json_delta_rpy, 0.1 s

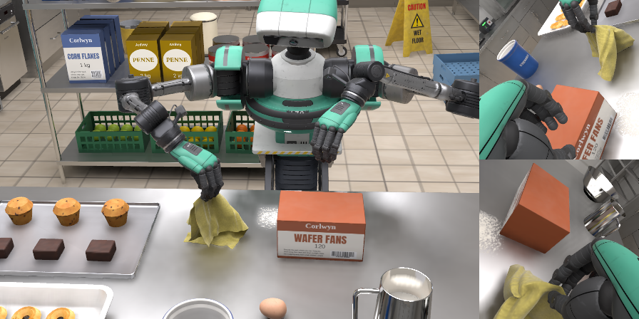R 546 -211 145, 5 10 -99, 29 95 11, 0, tips 16 43 123, 21 56 125, 4 55 124, -13 52 122, -28 54 109. L 448 67 197, 9 -10 -99, -73 67 -14, 26, tips 15 -26 124, 21 -67 125, 4 -68 125, -13 -68 122, -27 -70 109. Camera 1702 -12 872, -87 -9 -48, -8 100 -4

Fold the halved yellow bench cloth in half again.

{"right": {"position": {"x": 5.6, "y": 3.6, "z": 2.8}, "rotation": {"roll": 1.2, "pitch": -0.7, "yaw": -3.4}, "index": {"index_x": -0.6, "index_y": -1.0, "index_z": -0.6}, "middle": {"middle_x": 0.0, "middle_y": -1.4, "middle_z": 0.1}, "ring": {"ring_x": 0.0, "ring_y": -1.3, "ring_z": 0.0}, "little": {"little_x": -0.1, "little_y": -0.9, "little_z": 0.0}}}
